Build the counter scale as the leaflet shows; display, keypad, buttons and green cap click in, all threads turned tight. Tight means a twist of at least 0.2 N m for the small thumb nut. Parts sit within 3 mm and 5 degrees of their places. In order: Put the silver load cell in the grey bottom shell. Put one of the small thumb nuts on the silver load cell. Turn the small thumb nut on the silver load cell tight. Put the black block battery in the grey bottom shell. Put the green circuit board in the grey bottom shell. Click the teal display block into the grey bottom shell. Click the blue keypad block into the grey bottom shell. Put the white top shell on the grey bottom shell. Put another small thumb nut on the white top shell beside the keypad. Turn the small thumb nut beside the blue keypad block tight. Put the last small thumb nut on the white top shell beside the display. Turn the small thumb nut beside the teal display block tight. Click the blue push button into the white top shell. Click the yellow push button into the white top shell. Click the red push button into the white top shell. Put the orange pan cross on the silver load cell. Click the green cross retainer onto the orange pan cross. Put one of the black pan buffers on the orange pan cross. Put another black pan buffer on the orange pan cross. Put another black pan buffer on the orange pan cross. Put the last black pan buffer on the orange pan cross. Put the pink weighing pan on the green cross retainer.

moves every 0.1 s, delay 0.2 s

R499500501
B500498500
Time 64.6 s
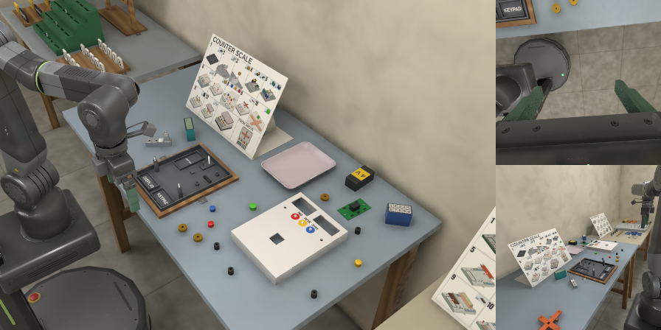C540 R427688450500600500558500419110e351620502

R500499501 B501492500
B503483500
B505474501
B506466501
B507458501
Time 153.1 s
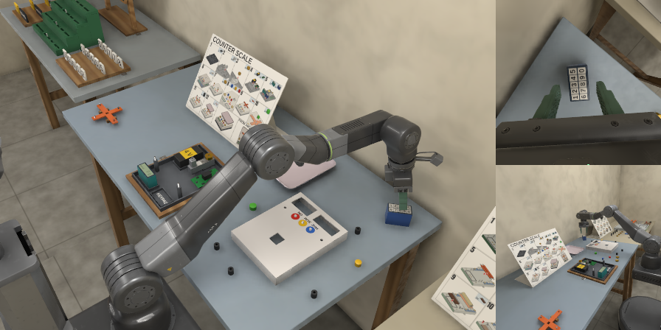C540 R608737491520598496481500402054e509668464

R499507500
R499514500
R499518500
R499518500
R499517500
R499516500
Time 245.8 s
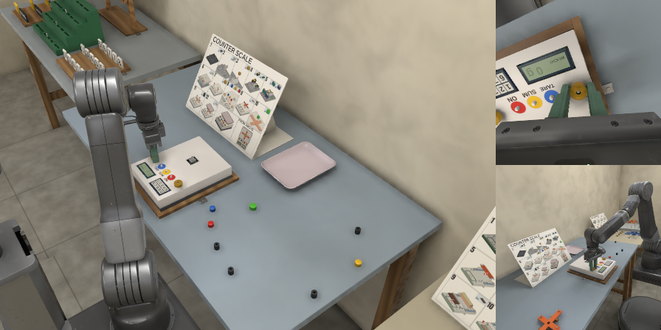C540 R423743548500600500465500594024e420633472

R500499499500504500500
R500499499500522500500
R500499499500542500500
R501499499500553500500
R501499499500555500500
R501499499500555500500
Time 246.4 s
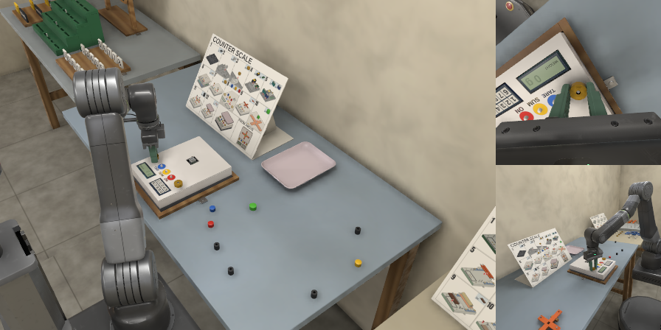C540 R423743548500600500495500600024e420633472

R501499499500555500500
R501499499500555500500
R500499499500555500500
R500499499500555500500
R500499499500555500500
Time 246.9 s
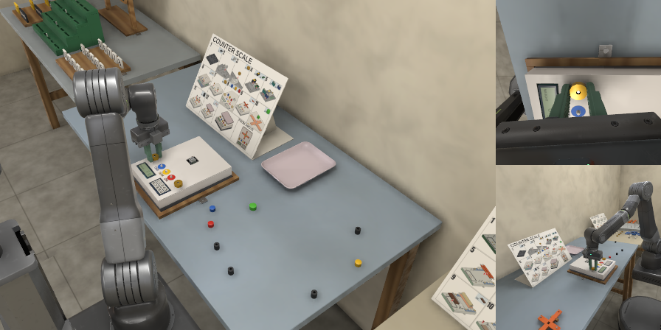C540 R423743549500600500582500557024e420633472

R500499499500555500500
R500499499500555500500
R500499499500555500500
R500499499500555500500
R500499499500555500500
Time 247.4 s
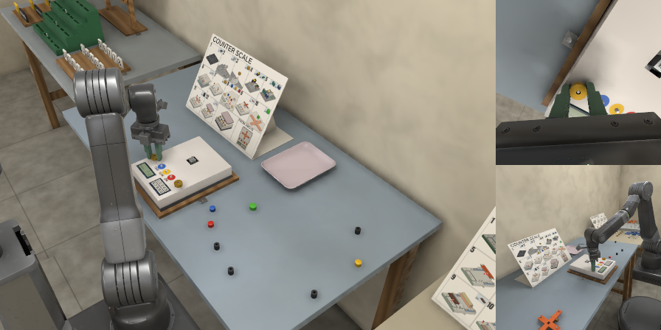C540 R423743549500600500592500461024e420632472

R500499499500555500500
R500499499500555500500
R500499499500551500500
R500499499500532500500
R500499499500513500500
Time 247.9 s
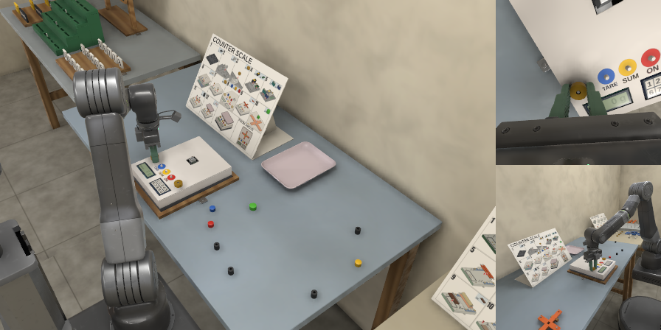C540 R423743548500600500516500401024e420632472

hold
hold
R500499499500502500511
hold
hold
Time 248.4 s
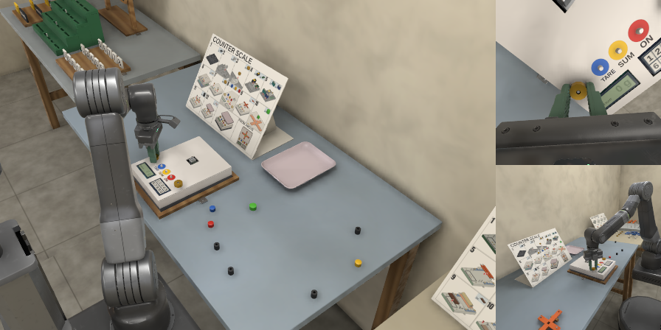C540 R423743548500600500488500401024e420633472

hold
R500497499
R501488498
R504479495500501500500
R518476483500503500500
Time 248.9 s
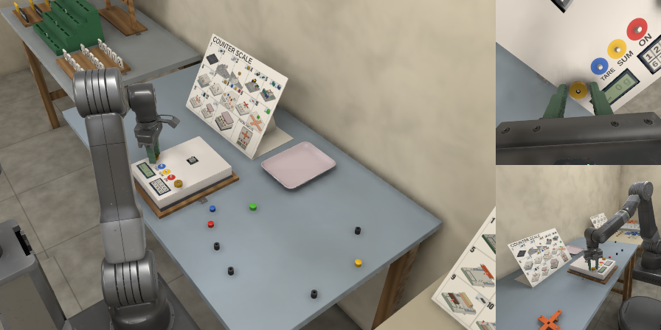C540 R423742548500600500487500401035e420632472

R533480470500506500500
R541488461500507500500
R543495460500507500500
R543499460500507500500
R543500459500507500500
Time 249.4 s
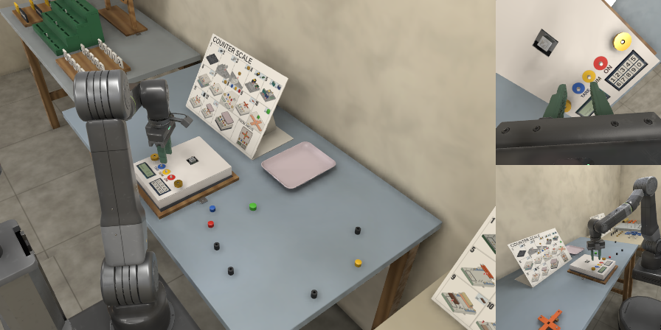C540 R437733536500600500478500402035e426626459

R543500459500507500500
R543500459500507500500
R542506460499507499500
R540514463499507499500
R530523473500506499500
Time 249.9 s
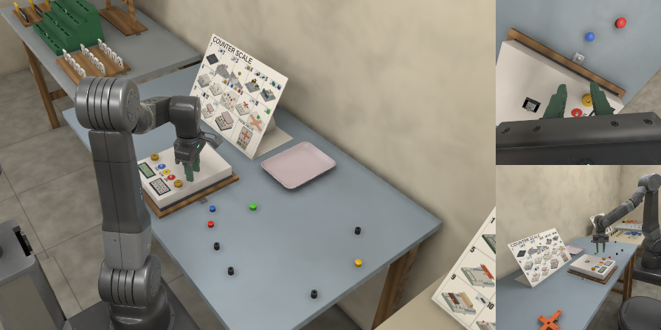C540 R460734514499600501466500406035e433622445

R518528483
R508524492499501500500
R503516497
R501508498
hold
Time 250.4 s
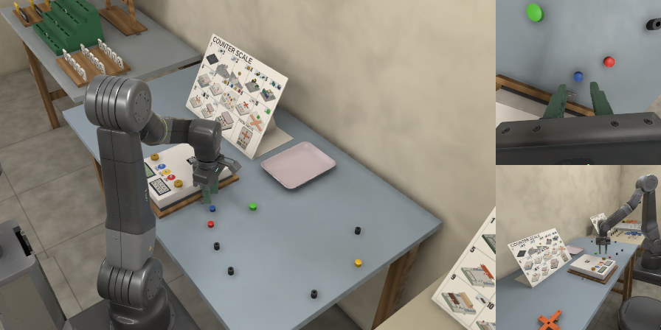C540 R471745504499600500459499409035e437622446

hold
R500499500
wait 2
R500507500
R500516500
R500522500
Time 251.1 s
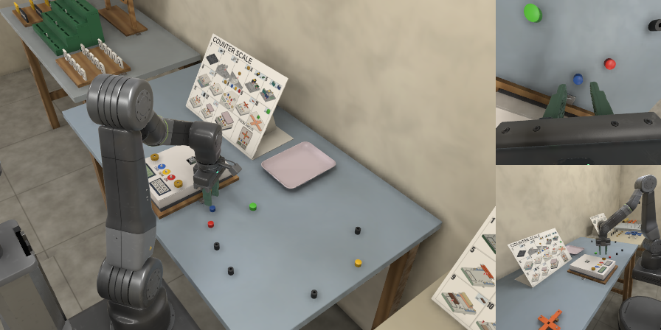C540 R471747504500600500459500409035e438623448

R500522499
R500516499
R500508499
R500503499
hold
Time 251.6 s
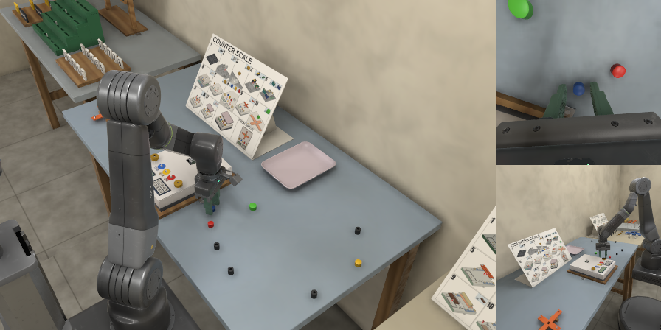C540 R471757504500600499459499409035e440625455

hold
R500499499501500500465
hold
hold
hold
hold
